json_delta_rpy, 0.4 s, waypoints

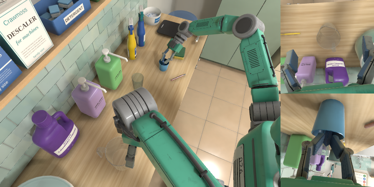R 478 -639 71, 40 59 -70, -83 56 0, 13. L 474 -22 337, 0 0 -100, 0 100 0, 116. Camera 417 146 882, 14 -53 -84, -96 -26 0

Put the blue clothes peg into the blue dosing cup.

{"right": {"position": {"x": 0.2, "y": 0.3, "z": 0.4}, "rotation": {"roll": -0.1, "pitch": 0.0, "yaw": 0.0}, "grip": 0.24}, "left": {"position": {"x": 0.0, "y": 0.4, "z": -0.2}, "rotation": {"roll": -0.1, "pitch": -0.1, "yaw": 0.0}}}
